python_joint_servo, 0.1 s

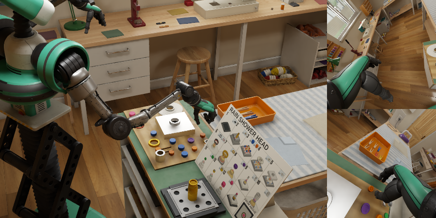R joints 11 30 18 87 16 -71 15, 484 -526 101, -1 0 -100, 84 -54 -1, 34, tips 15 22 124, 24 70 125, 6 71 125, -10 40 66, -22 39 59. L joints 77 35 -53 117 54 -108 62, 453 88 404, 0 0 -100, -100 0 0, 96, tips 15 12 123, 21 -106 124, 4 -106 125, -13 -107 122, -28 -104 102. Torso joints 389. Base. Camera -844 -1313 1189, 66 50 -56, 61 -80 0
right.servo_j([0.191, 0.517, 0.311, 1.523, 0.272, -1.235, 0.270])
right.gripper.move(0.034)
right.move_thumb(0.015, 0.022, 0.124)
right.move_index(0.024, 0.070, 0.125)
right.move_middle(0.006, 0.071, 0.125)
right.move_ring(-0.010, 0.040, 0.066)
right.move_little(-0.022, 0.039, 0.059)
left.servo_j([1.338, 0.619, -0.917, 2.039, 0.948, -1.883, 1.077])
left.gripper.move(0.096)
left.move_thumb(0.015, 0.012, 0.123)
left.move_index(0.021, -0.106, 0.124)
left.move_middle(0.004, -0.106, 0.125)
left.move_ring(-0.013, -0.107, 0.122)
left.move_little(-0.028, -0.104, 0.102)
torso.move(0.389)
base.move(0.000, 0.000, 0.000)

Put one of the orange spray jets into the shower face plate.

right.servo_j([0.184, 0.506, 0.304, 1.490, 0.262, -1.192, 0.270])
right.gripper.move(0.031)
right.move_thumb(0.015, 0.023, 0.124)
right.move_middle(0.006, 0.070, 0.125)
right.move_ring(-0.010, 0.041, 0.066)
right.move_little(-0.021, 0.039, 0.059)
